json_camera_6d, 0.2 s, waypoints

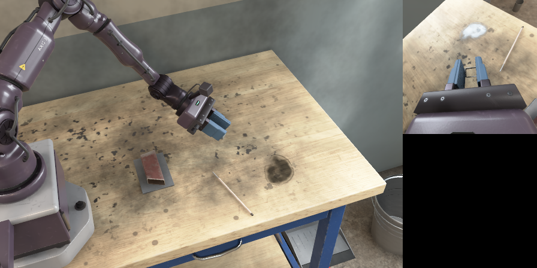R 49 -12 1071, 82 57 12, -36 65 -67, 24. Camera 805, -6 -73 -68
{"arm": {"position": [0.049, -0.012, 1.071], "rotation": [0.453, -0.501, -0.737, -0.359, 0.655, -0.665], "gripper": 0.024}}

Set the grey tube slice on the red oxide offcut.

{"arm": {"position": [0.019, -0.002, 1.065], "rotation": [0.420, -0.444, -0.791, -0.508, 0.607, -0.611], "gripper": 0.014}}
